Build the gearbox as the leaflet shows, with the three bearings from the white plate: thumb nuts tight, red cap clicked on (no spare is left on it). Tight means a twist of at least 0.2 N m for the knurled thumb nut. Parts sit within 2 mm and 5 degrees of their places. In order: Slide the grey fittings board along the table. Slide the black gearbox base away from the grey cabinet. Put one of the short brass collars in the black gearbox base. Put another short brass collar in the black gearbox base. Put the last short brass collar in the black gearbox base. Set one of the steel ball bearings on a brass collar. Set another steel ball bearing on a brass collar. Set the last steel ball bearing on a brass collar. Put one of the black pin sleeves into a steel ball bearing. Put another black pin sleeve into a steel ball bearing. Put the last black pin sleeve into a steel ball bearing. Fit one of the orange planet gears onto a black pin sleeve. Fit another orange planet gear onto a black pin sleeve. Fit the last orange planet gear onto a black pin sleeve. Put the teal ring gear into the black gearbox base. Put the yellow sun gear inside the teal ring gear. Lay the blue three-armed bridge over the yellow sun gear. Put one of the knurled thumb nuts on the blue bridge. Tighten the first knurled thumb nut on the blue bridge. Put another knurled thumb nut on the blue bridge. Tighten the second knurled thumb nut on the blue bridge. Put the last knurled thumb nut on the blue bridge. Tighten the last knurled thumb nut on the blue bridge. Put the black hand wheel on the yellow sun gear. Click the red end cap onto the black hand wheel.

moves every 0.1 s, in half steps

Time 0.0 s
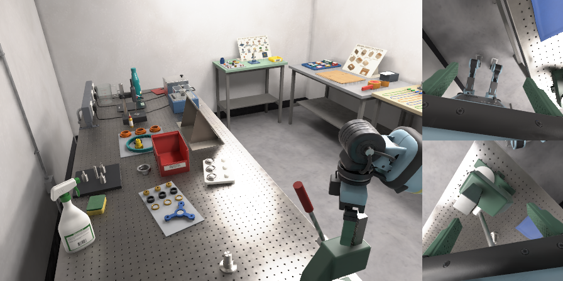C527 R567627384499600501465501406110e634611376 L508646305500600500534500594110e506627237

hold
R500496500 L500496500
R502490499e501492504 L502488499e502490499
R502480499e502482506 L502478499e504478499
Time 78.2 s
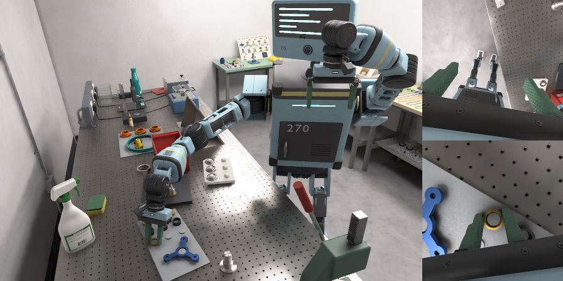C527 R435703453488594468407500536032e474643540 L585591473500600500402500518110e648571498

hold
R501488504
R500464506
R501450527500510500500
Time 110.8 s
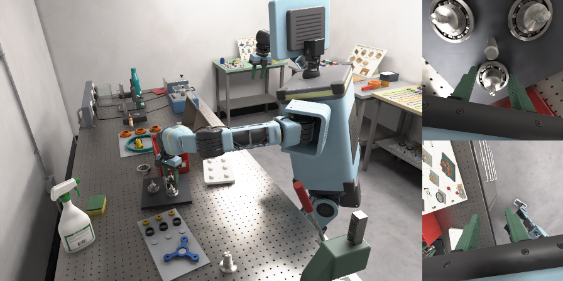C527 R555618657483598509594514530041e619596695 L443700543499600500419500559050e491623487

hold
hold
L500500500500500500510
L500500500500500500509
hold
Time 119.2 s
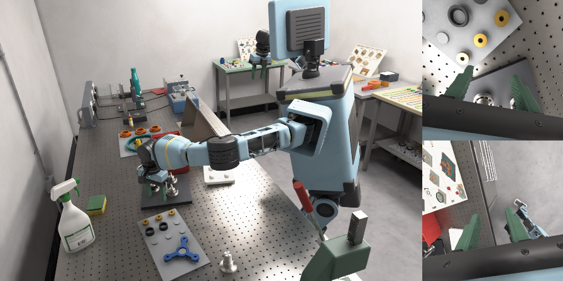C527 R555618657483598509594514530041e619596695 L435690495499600500413499549063e503620460

L533520401
L531520406499500498500
L523516426
L516510450
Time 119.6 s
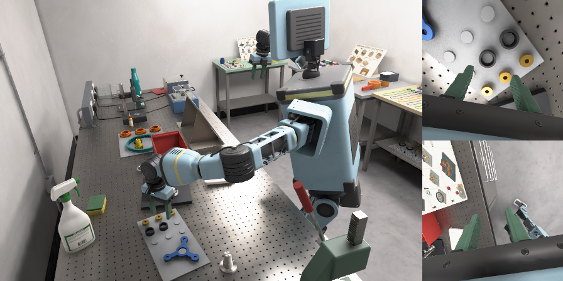C527 R555618656483598509594514530041e619596695 L442694475500600500413500549063e512622448

L508504474
hold
hold
hold
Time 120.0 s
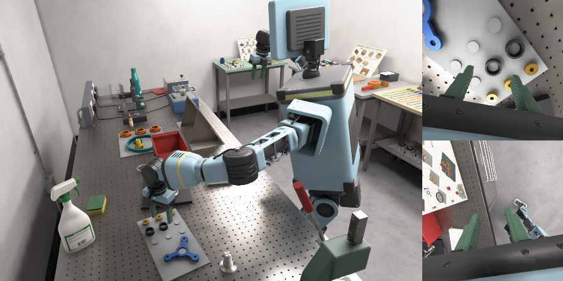C527 R555618657483598509594514530041e619596695 L443694472500600500413500549063e514622446

L499518503500500500488
L499534503
L499540503
L498536501
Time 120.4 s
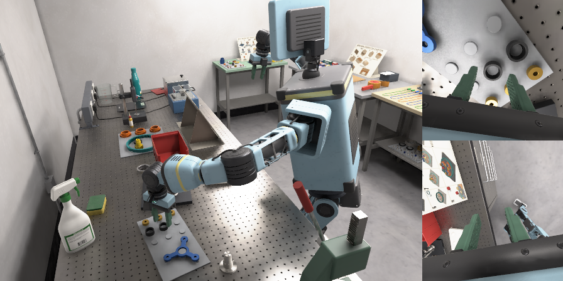C527 R555618657483598509594514530041e619596695 L443700472500600500413500549051e512624448

L500530500e491498510
L500524500e494498506
L498512501
L502508499
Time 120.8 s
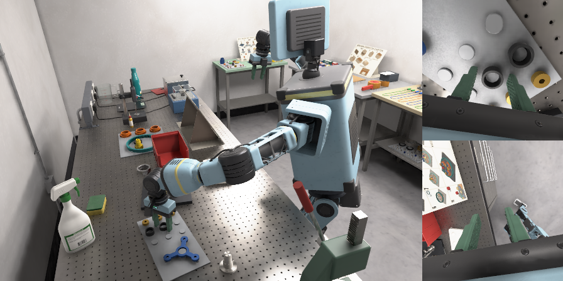C527 R555618657483598509594514530041e618596695 L443706472500600500413500549051e511624449

hold
hold
L500502500500500500473
hold
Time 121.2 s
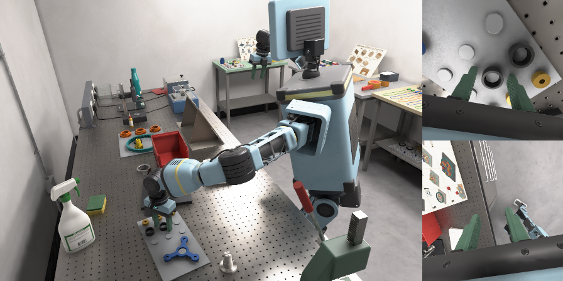C527 R555618657483598509594514530041e619596695 L443706472500600500413500549045e511624449

L500500500
hold
L500494500
L499474504
